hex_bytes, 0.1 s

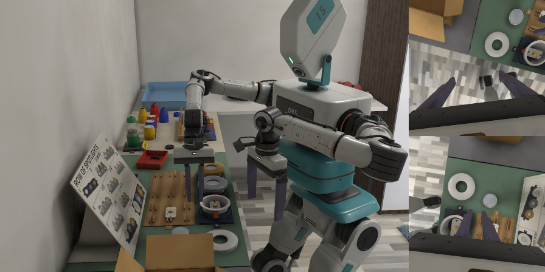R -39 666 1185, 1 98 -22, -100 0 -4, 27. L 165 608 1037, 0 100 0, -43 0 90, 128. Base. Camera 778, 0 36 93, 100 1 0

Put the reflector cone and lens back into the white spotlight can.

8958A686880B88B8027AE800800800800800800000800800800
